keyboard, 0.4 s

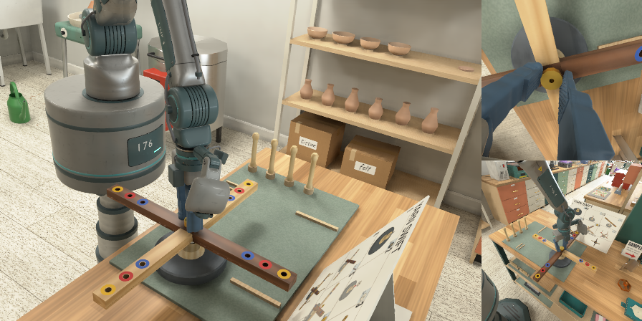R -54 540 695, 5 99 -9, 46 -10 -88, 29. Base. Camera 654, 4 48 87, 100 -8 0

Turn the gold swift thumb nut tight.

> a10 e48 x10
